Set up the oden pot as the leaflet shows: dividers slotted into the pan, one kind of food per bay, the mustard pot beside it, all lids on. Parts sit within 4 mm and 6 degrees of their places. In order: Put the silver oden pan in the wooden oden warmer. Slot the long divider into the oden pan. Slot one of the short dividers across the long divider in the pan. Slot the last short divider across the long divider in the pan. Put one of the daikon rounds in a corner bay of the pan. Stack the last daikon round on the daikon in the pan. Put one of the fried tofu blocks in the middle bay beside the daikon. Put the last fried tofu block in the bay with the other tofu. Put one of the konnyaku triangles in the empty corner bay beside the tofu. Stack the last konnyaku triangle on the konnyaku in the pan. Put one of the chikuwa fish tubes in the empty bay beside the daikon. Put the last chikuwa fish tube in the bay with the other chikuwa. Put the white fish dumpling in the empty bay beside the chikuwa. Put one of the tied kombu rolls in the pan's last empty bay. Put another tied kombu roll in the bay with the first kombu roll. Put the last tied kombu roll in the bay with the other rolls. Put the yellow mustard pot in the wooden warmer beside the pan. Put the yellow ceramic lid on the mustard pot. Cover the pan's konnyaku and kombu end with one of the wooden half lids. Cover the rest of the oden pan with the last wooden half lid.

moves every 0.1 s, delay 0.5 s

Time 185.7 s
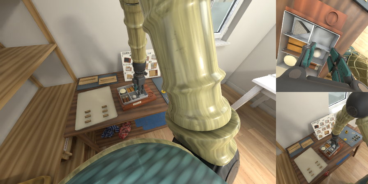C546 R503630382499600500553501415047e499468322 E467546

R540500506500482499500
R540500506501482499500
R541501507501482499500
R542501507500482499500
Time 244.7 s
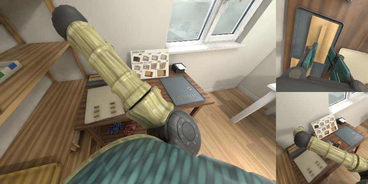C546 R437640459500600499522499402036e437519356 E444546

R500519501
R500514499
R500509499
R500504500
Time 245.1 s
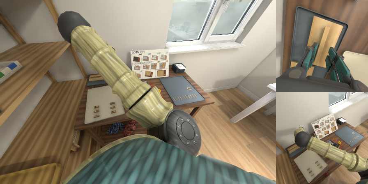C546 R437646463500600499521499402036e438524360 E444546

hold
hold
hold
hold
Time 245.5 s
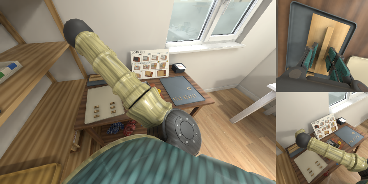C546 R438654464500600500520500402036e437529363 E444546

R500499499500500500472
hold
hold
hold
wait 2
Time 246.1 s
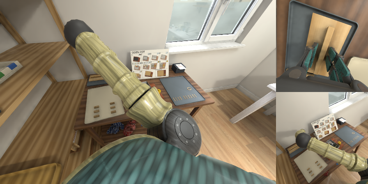C546 R438655464500600500520500402036e437530363 E444546

R500495500
R500487500
R500475499500499500500
R500463498500497500500
R503457496500494500500e505475488
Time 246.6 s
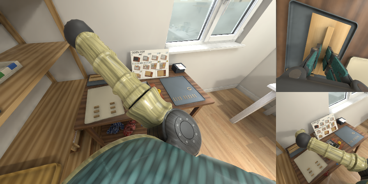C546 R438655464500600500520500402016e437530363 E444546

R507456493499489500500e507472487
R511460490499485500500
R515467486500483499500
R519475482500482499500
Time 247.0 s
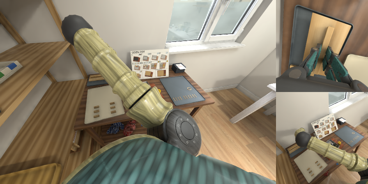C546 R438650464499600500521500402016e438526362 E444546

R521482479500483500500
R524489477499483500500
R526494476499483499500
R526497476499483499500
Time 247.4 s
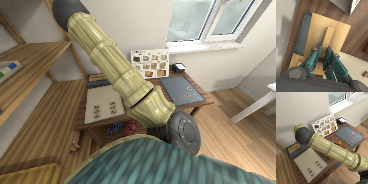C546 R441630460499600500539500408016e442513356 E444546

R526499476500482500500
R526500476500482500500e521478494
R527500475499483500500
R527500476499483499500
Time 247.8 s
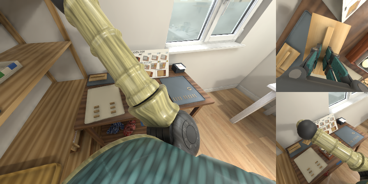C546 R451623451499600500563500422016e449499351 E444546

R527500477500483500500
R527501477500483500500
R528501477500483500500
R527502477499483499500
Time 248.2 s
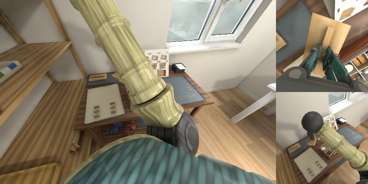C546 R463623440499600500582501442016e458489348 E444546

R527502477499482499500
R528502478500482500500
R528502478500483500500
R528502478500483500500
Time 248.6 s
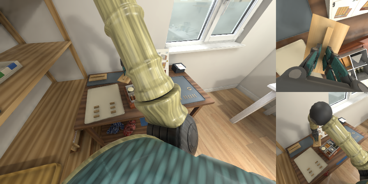C546 R475624430499600500594501466016e471479347 E444546

R528502478500483499500
R529503477499483499500
R530503476499483500500
R531503475500485500500
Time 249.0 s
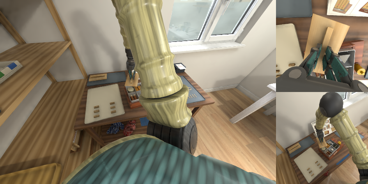C546 R488625420499600500600501493016e486472346 E444546

R532502475500489500500
R526502478500494499500
R519501484500498499500
R511500491
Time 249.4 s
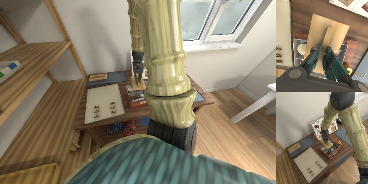C546 R500626410499600499598501520016e500467346 E444546

hold
hold
hold
R501505499
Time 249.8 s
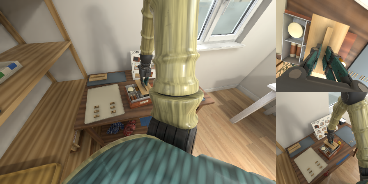C546 R513628400499600500594501534016e514464344 E444546

R502509499500500499500
R501507499
hold
hold
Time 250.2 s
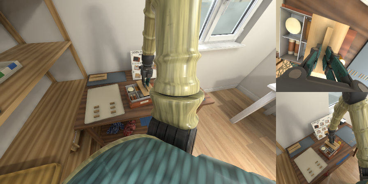C546 R515628399500600499594500534016e516463343 E444546

hold
hold
R500502500
R500503500
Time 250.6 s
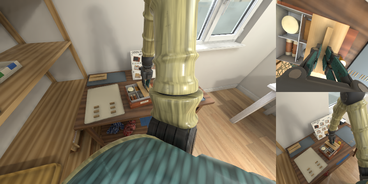C546 R515631399501600499594500534016e515465345 E444546

R500504500
R499504500
hold
R500499500
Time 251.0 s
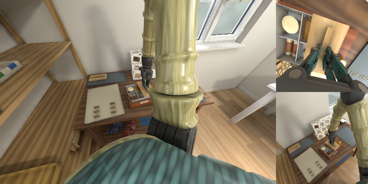C546 R515631399501600499594500534016e515465345 E444546

hold
R500499499
hold
hold
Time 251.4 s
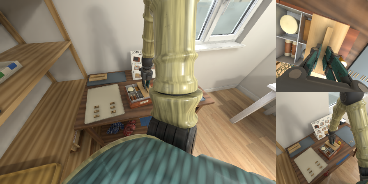C546 R515632399500600500594500534016e515466347 E444546

hold
R500500500500500500520
hold
hold
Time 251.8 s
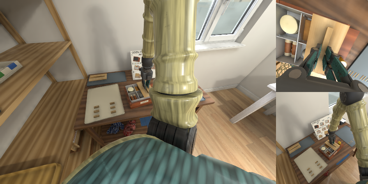C546 R515632399501600499594500534016e515466347 E444546

hold
R499496499
R499489499
R496481501
R489476505500499500500
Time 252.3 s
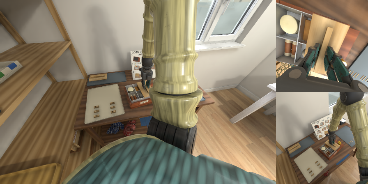C546 R515632399500600499594500534035e515466347 E444546

R478478511500496500500
R464489518500493500500
R456498522500490500500
R454501524500487500500
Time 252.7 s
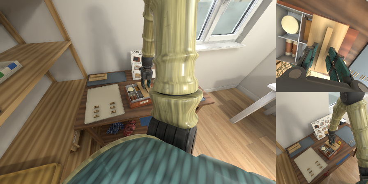C546 R515630399501600499594500534036e515465345 E444546

R454501523500485501500
R453500522500484501500
R453500523500484501500
R453501523500484501500
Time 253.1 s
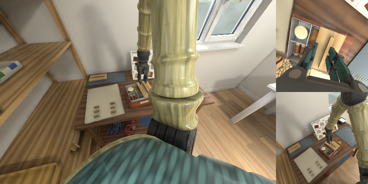C546 R505622404501600500592500539036e509462340 E444546

R454501523501484501500
R454500523501484501500
R453500523500484501500
R453501524500484501500
